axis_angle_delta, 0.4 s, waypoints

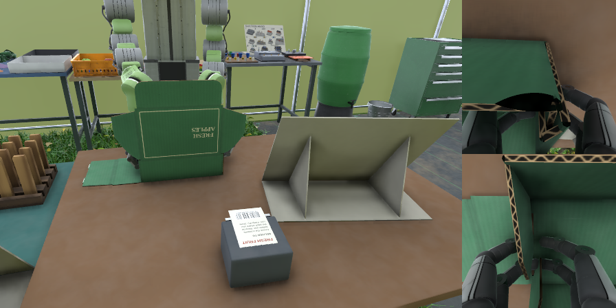R 636 -81 10, 2 -1 -100, -11 99 -1, 11, tips 19 -19 140, 18 8 137, -18 6 133, -18 -7 134. L 619 148 14, 39 4 -92, -9 100 0, 11, tips 19 16 130, 18 -11 128, -18 -12 128, -18 14 130. Base. Camera 1495 39 486, -88 16 -45, 16 99 3

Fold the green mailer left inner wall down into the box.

right position: -0.2 0.2 -1.3; rotation: 0.99 0.09 -0.14 0.7; gripper: 5.1; thumb: 0.0 -1.8 0.6; index: 0.0 2.4 0.7; middle: 0.0 -1.3 -0.7; ring: 0.0 1.3 -0.8
left position: 0.1 0.1 -0.2; rotation: -0.58 0.77 -0.25 0.1; gripper: 1.0; index: 0.0 0.2 -0.1; middle: 0.0 0.0 0.0; ring: 0.0 0.0 0.0
base: 0.0 0.0 0.0
